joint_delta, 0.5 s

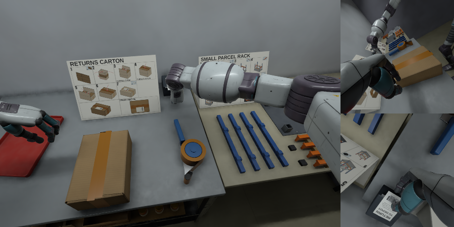R joints 88 32 -89 82 49 -61 -120, 891 -131 139, 91 2 -42, -42 0 -91, 31, tips 21 32 153, 30 84 155, 6 84 154. L joints 75 81 -65 111 116 -61 -62, 546 373 270, 1 -3 -100, -17 99 -3, 14, tips 21 -41 153, 30 -76 154, 6 -76 155. Torso joints 507. Base. Head -8 49. Camera 175 -10 755, 66 -9 -75, -13 -99 0

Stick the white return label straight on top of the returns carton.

R500496501489504505490491t500506500i500495500m500495500 L500500500500500500500500t500500500i500500501m500501500 B500500500
